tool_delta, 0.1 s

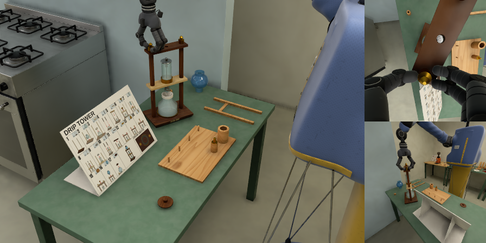R -141 744 1651, 1 100 0, 76 -1 -65, 26, tips 0 -25 159, 15 23 160, -15 24 160. Base. Camera 1136, 0 57 82, 100 0 0

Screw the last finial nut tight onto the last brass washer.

R499500501500500500492t500503498i500498499m500498499
